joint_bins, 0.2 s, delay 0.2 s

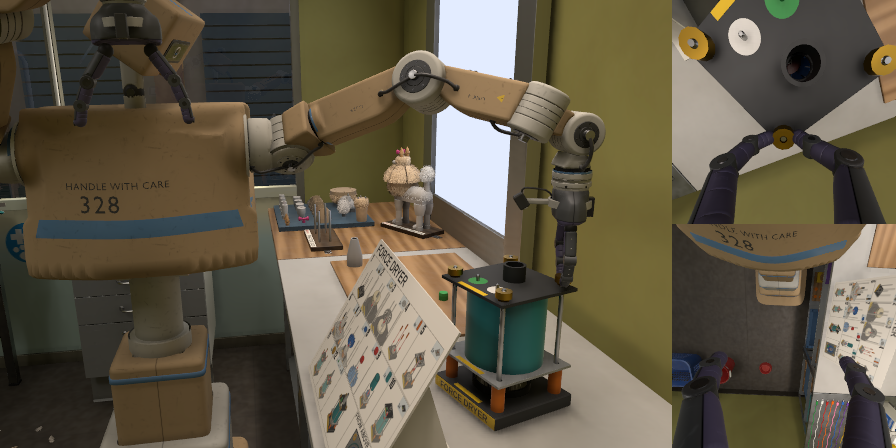R joints 152 -18 -127 47 49 107 -169, 281 46 524, 0 0 -100, 0 100 0, 126, tips 0 -74 146, 0 74 147. L joints -44 131 -18 51 -40 63 72, 321 709 245, 0 0 -100, -92 38 0, 18, tips 0 17 145, 0 -17 146. Torso joints 532. Base. Camera 1141 190 576, -95 16 -26, 17 99 -2

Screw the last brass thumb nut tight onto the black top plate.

128 128 128 128 128 128 128 255 128 128 128 128 128 128 132 131 111 136 159 132 74 5 128 128 128 128 128 128 128 128 128 128
